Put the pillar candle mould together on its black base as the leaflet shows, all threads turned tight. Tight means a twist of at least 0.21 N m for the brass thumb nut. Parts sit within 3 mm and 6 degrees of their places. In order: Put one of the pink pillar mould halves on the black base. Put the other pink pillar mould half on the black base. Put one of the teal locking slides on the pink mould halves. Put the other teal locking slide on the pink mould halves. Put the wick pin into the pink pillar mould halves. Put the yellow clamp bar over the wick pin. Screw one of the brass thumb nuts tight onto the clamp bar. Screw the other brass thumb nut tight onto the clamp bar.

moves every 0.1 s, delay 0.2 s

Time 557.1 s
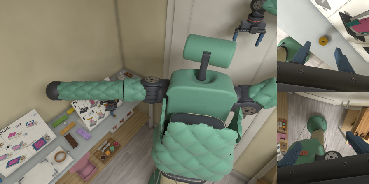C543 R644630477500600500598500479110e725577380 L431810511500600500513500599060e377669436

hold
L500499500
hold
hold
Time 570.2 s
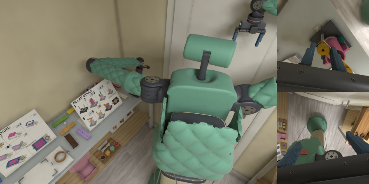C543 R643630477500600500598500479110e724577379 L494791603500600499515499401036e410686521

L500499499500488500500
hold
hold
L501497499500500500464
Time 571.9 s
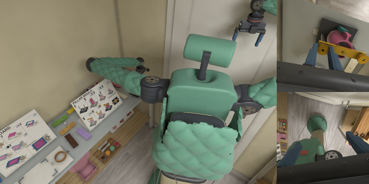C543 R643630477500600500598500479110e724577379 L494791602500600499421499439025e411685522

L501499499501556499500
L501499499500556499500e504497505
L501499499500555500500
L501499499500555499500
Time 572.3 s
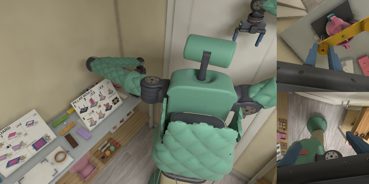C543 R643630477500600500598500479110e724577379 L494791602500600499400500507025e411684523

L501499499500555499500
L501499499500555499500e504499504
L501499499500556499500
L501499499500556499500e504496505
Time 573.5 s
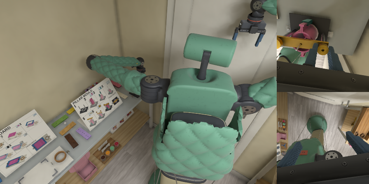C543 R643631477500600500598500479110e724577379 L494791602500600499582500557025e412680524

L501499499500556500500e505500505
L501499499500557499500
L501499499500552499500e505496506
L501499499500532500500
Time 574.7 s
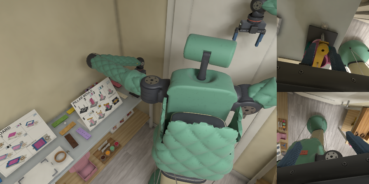C543 R643630477500600500598500479110e724577379 L494792603500600499582499442036e412679525

L501497499501476500500
L501498498500457500500
L500498498500447500500
L500498499500446500500e503503503
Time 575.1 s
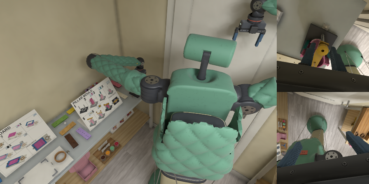C543 R644630477500600500598500479110e724577379 L494791603500600499596500473036e412680524

L501499499500445500500
L501498499500445501500
L500499498500445501500e504503504
L501498499500446500500
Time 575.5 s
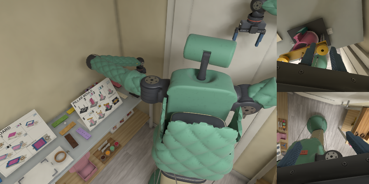C543 R643630477500600500598500479110e724577379 L494792603500600499585500552036e412681524

L501497499500445500500
L500498499500444500500e503503503
L500498499500445500500
L501498499500446501500
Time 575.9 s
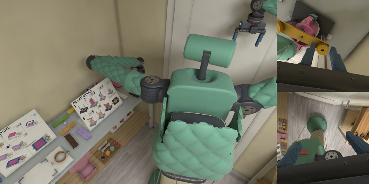C543 R643630477500600500598500479110e724577379 L494791603500600499520501598036e411682523

L501499498500445501500
L501499499500445500500e503502503
L500498499500445500500
L501497499500445501500
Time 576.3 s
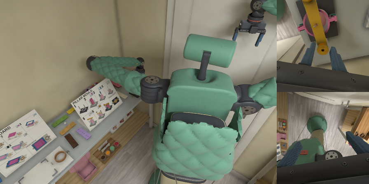C543 R643630477500600500598500479110e724577379 L494792603500600499442501582036e411683523

L501498498500445501500
L501498498500444501500e503503503
L500499499500444500500
L501498499500446500500
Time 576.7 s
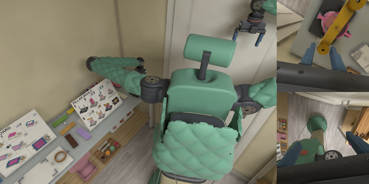C543 R643630477500600500598500479110e724577379 L494792602500600499401500512036e411684522

L500499498500445501500e503502503
L501498499500444501500
L501498499500444501500
L501498499500444501500
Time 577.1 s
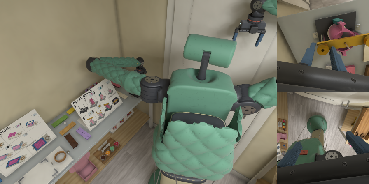C543 R643630477500600500598500479110e724577379 L494791603500600499423500437036e411685522

L501498499500445500500e503503503
L501498499500445500500
L500498499500445501500
L500498499500449501500e503503503
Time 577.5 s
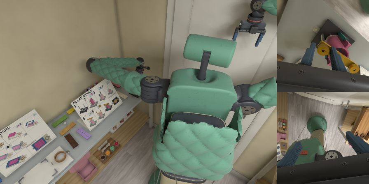C543 R643630477500600500598500479110e724577379 L494791603501600499495499400036e410686521

L501498499500467500500
L501498498500489500500
hold
hold
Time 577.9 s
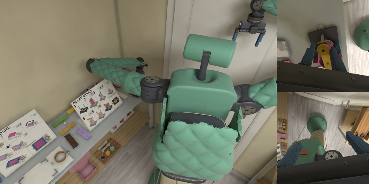C543 R643630477500600500598500479110e724577379 L494791603500600499542499409036e410687521

L501499499500500500464
hold
L501498499
hold
L500498499501504500500
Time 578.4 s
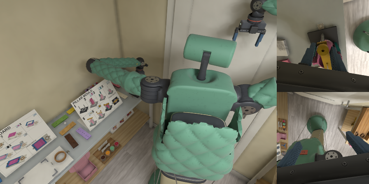C543 R643630477500600500598500479110e724577379 L494792603500600499543499410027e410687521

L500498499501523500500
L500498499500544500500
L500498499500554500500e505497506
L501498499500556500500
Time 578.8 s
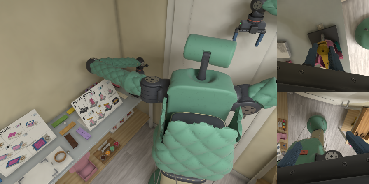C543 R644630477500600500598500479110e724577379 L494792602500600499521499402027e410687521

L501498499500554500500
L501498499501555500500
L500498500501554499500e504497505
L500498500500555499500
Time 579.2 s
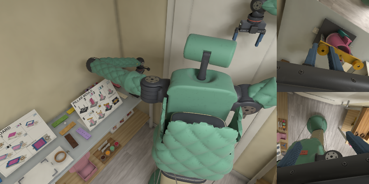C543 R643630477500600500598500479110e724577379 L494792602500600499434499425026e411686522

L501498500501555499500
L501498500501555499500
L501498500501555499500e504497505
L501498500501556499500
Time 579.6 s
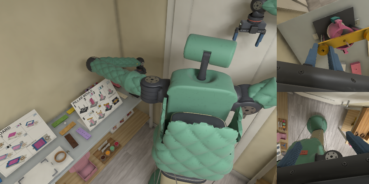C543 R644630477500600500598500479110e724577379 L494792602500600499401500485025e411685522

L501498500500555500500
L501498500500556500500e504497505
L501498500500555499500
L501498500500555499500
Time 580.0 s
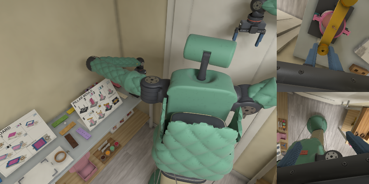C543 R643630477500600500598500479110e724577379 L493792602499600499430500571025e411683523

L501498500500555499500
L501498499500556499500e504499504
L501498499500556499500
L501498499500556499500e505496506
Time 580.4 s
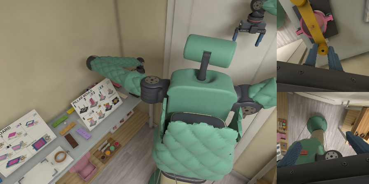C543 R643630477500600500598500479110e724577379 L493792602500600499503501600025e411682523

L501498499500556499500
L501498499500556499500
L501498499501555499500
L501498499501555499500e505497506
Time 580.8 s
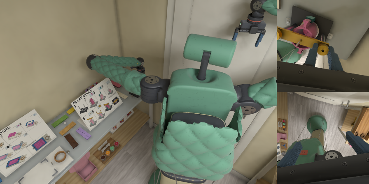C543 R644630477500600500598500479110e724577379 L493792603500600499576501565025e412681524

L501498499500555500500
L501498499500556500500
L501498499500556500500
L501498499500551499500e505499505
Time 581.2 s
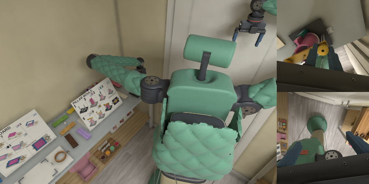C543 R643630477500600500598500479110e724578379 L494792603500600499600500499025e412680524

L501498499500532499500
L501498499500511500500
hold
hold
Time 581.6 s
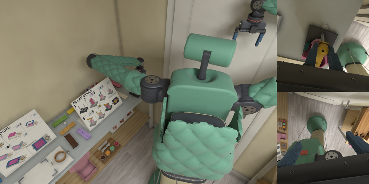C543 R643630477500600500598500479110e724577379 L494792603500600499582499443025e412679525

hold
hold
L501498499500500500511
hold
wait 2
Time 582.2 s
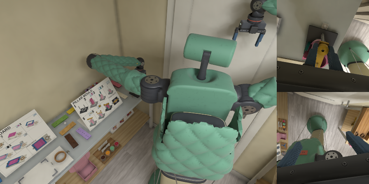C543 R643630477500600500598500479110e724577379 L494792603500600499582499443037e412679525

L500498499500488500500
L500498498500466500500
L501498498500451500500e503503503
L501499498500445501500
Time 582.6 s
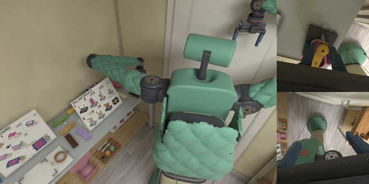C543 R644630477500600500598500479110e724577379 L494792603500600499593499463036e412680524

L501498499500445501500
L500498499500444500500e503503503
L500498499500445500500
L501498499500445501500
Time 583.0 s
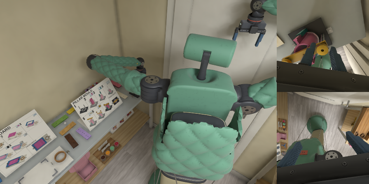C543 R643630477500600500598500479110e724577379 L494792603500600499591500542036e412681524

L501499498500446501500e503503503
L501498499501445500500
L500498499500444500500
L500498499500445501500e503503503
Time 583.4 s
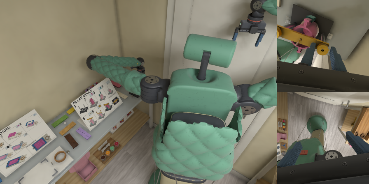C543 R643630477500600500598500479110e724577379 L494792603501600500520500598036e411682523

L500498499500445501500
L501498499500446500500
L501499498500446500500e503502503
L501498499500445501500
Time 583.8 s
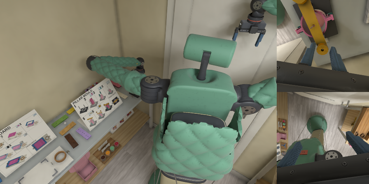C543 R644630477500600500598500479110e724577379 L494792603500600499451501587036e411683523

L501498499500445501500
L501498499500444500500
L500498498500444500500e502502502
L500498498500445501500
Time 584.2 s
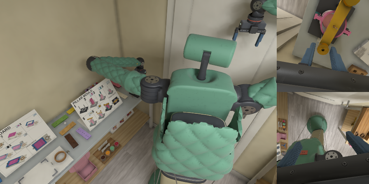C543 R644630477500600500598500479110e724577379 L494792603500600499403501523036e411684522

L501498499500444501500
L501499499500444501500
L500498499500444501500e503502503
L501498499500445500500
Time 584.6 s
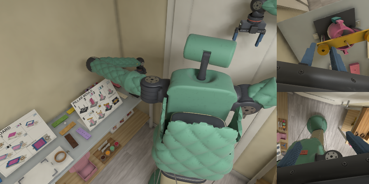C543 R643630477500600500598500479110e724577379 L494792603500600499423499436036e411685522

L501498499500445500500
L500499498500445501500
L501498499500445501500e503503503
L501498499500445500500
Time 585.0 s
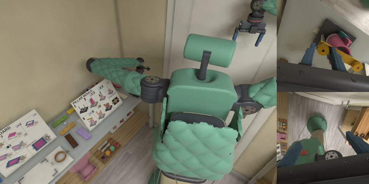C543 R643630477500600500598500479110e724577379 L494792603500600499494499400036e410687521

L501498499500457500500
L500498498500478500500
L501498499
hold
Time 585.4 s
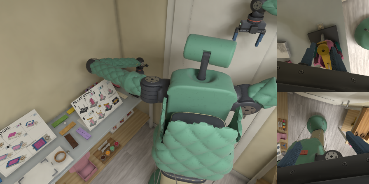C543 R643630477500600500598500479110e724577379 L494792603501600499542499409036e410688521

L501498499500500500464
hold
hold
hold
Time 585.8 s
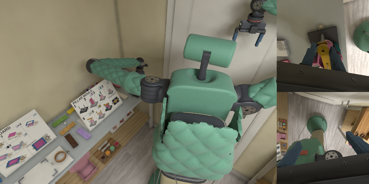C543 R644630477500600500598500479110e724577379 L494792602501600499543499410027e410688521

L501498499500504501500
L501498499501523500500e505498506
L501498499501544500500
L500498499500553500500
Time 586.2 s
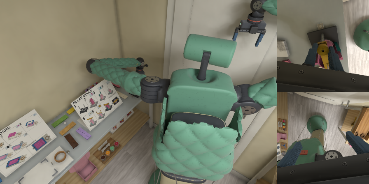C543 R643630477500600500598500479110e724577379 L494792603500600499530499404027e410687521

L500498499500555500500e504497505
L500498499501555500500
L500498500501556500500
L500498500500556500500
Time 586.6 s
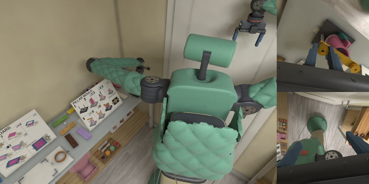C543 R644630477500600500598500479110e724577379 L494792602500600499452499412025e411686522

L500498500500556499500e504498505
L501498500500555499500
L501498500501555499500
L501498500501555499500e505497506
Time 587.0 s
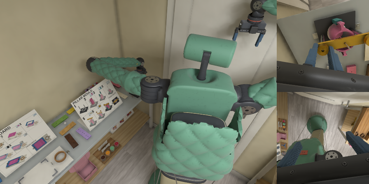C543 R643630477500600500598500479110e724577379 L494792602500600499403500476025e411685522

L501498500501555499500
L501498500501555499500
L501498500501555499500
L501498500500555499500e504497505
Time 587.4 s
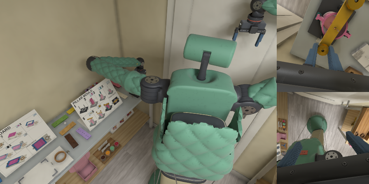C543 R643630477500600500598500479110e724577379 L493792602500600499416500555025e411684523

L501498500500555499500
L502498500500555499500
L502498500500554499500e504500504
L502498499500555499500
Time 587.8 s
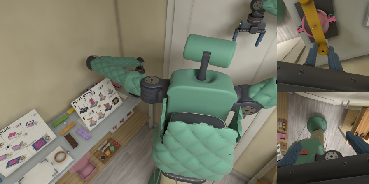C543 R643630477500600500598500479110e724577379 L493792602500600499484501599025e411683523

L502498499500556499500e505496506
L502498499500554499500
L502498499500556499500
L501498499501555499500
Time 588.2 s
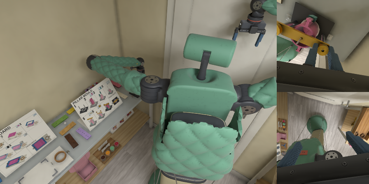C543 R643630477500600500598500479110e724577379 L493792603500600499561501579025e412681524

L501498499501556499500e504497505
L501499499500556499500
L501499499500556500500
L501499499500555500500
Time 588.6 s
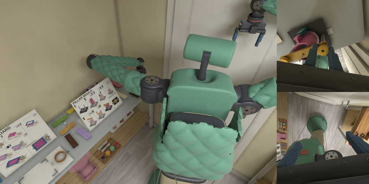C543 R644631477500600500598500479110e724578379 L494792603500600499600500509025e412680524

L501499499500553499500e505499505
L501499499500533499500
hold
hold
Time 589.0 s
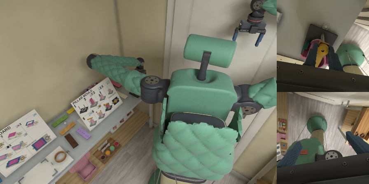C543 R644630477500600500598500479110e724577379 L494792603500600499582499443025e412679525

L501498499500500500500
L501498499500500500511
hold
hold
hold
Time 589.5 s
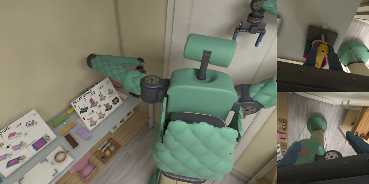C543 R643630477500600500598500479110e724577379 L494792603500600499582499442030e412679525

L500498498500496500500
L500498498500477500500
L501498498500456500500
L501499499500447501500e504503504
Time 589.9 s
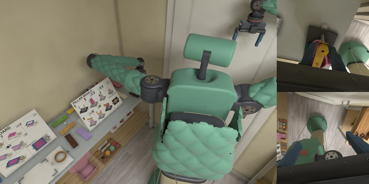C543 R644630477500600500598500479110e724577379 L494792603500600499589499455036e412680524

L500499499500445501500
L501498499500445500500e503503503
L501498498500444500500
L501497499500444501500
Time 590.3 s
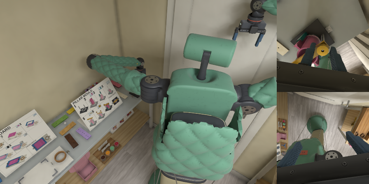C543 R643630477500600500598500479110e724577379 L494792603500600499595500532036e412681524

L500498499500445501500e503503503
L500499499500446500500
L501499499500445500500e503502503
L501498499500444501500
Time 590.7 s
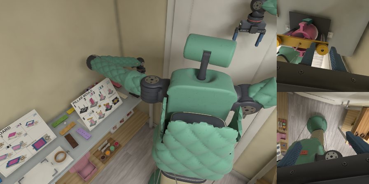C543 R643630477500600500598500479110e724577379 L494792603500600499550501587036e412682524

L501498499500446501500
L500499498500445501500e502503502
L501498499501445500500
L501497499501445500500
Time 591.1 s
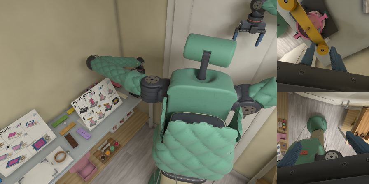C543 R644630477500600500598500479110e724577379 L494792603500600499470501595036e412683523

L500498498500445500500e503502503
L500498498500445501500
L501498499500445501500
L501499499500446500500
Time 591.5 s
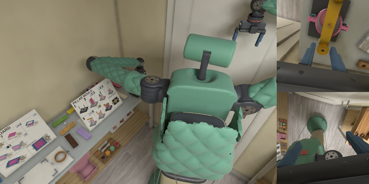C543 R643630477500600500598500479110e724577379 L493792603500600500409501542036e411683523

L501498499500445500500e503503503
L500498499500444500500
L501498499500446501500
L500498498500445501500
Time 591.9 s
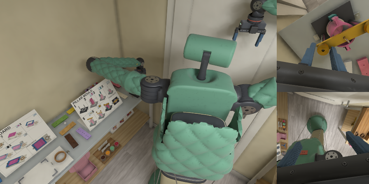C543 R643630477500600500598500479110e724577379 L494792603500600500407500463036e411685522

L501498499500445500500e503502503
L501499499500444500500
L501498499500444500500
L500499498500445501500
